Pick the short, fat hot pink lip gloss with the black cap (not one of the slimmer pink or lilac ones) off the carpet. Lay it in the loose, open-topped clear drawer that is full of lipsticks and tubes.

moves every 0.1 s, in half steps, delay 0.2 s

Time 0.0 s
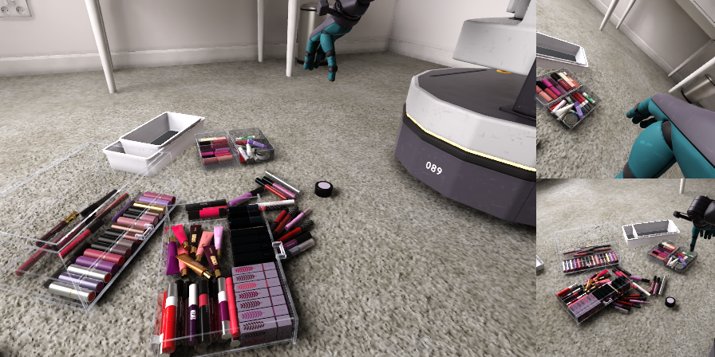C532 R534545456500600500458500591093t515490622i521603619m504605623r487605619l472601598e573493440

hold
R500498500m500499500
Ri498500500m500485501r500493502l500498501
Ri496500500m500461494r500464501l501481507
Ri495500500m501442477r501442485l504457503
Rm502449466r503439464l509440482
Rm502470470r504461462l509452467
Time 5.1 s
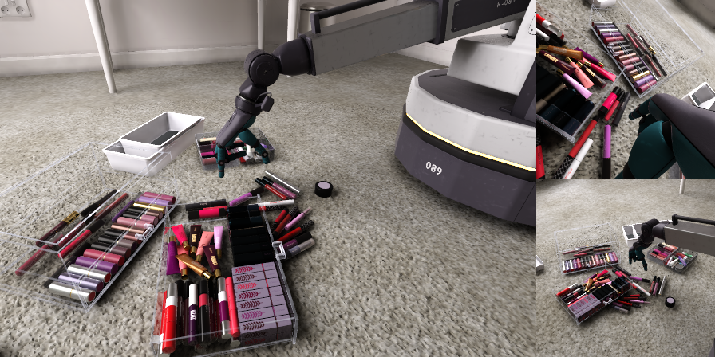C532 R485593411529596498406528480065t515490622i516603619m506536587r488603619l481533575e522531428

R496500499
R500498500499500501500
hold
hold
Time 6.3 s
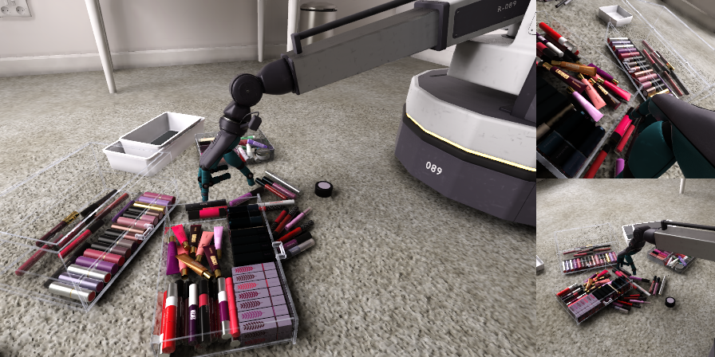C532 R479601399528596490408524468065t515490622i516603619m506536587r488603619l481533575e513540424

hold
hold
R500498500
hold
R500496500
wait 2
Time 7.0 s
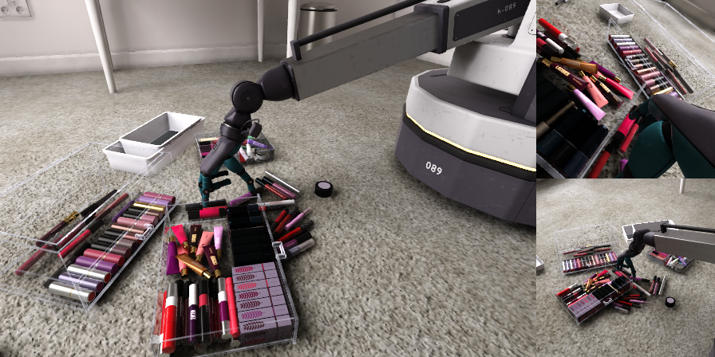C532 R479604399528596490408523468065t515490622i516603619m506536587r488603619l481533575e513544424

hold
R500500500
R500504500
R500508500
R500508500
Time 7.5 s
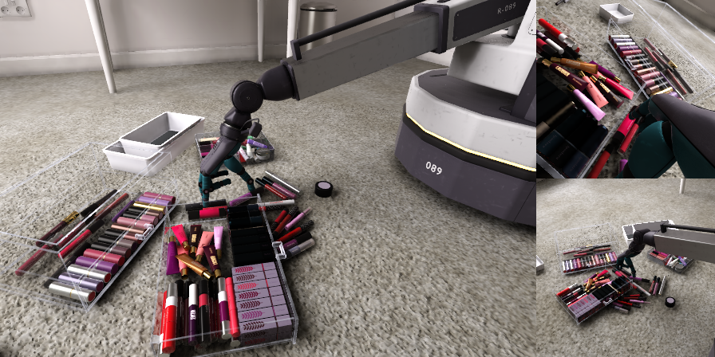C532 R479604399528596490408523468065t515490622i516603619m506536587r488603619l481533575e513544423

R500508500
R500508500
R500508500
R500508500
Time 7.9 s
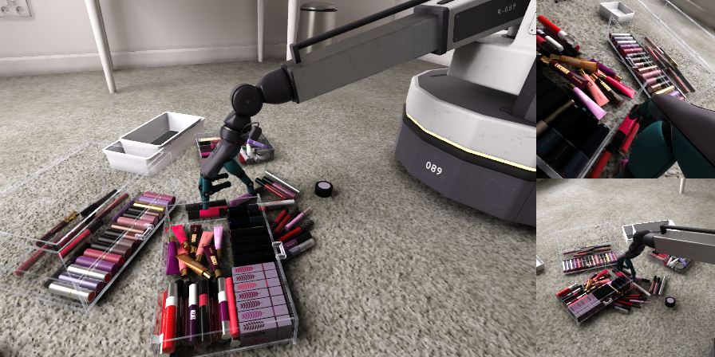C532 R479606399528596490408523468065t515490622i516603619m506536587r488603619l481533575e513545423

R501508501
R501508501
R500498500
hold
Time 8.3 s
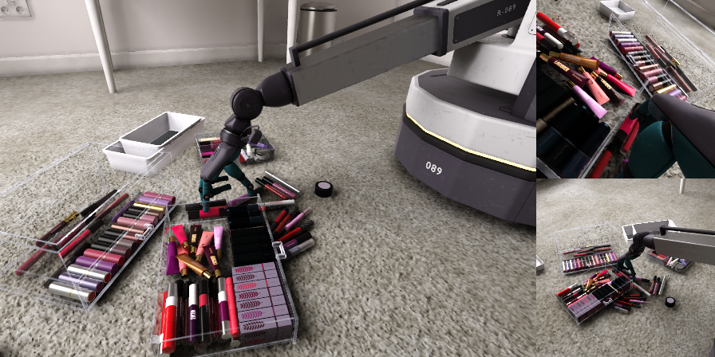C532 R479608399527596490408523468065t515490622i516603619m506536587r488603619l481533575e513547423

hold
hold
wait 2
R500500503507504501500
R500502503517508502500
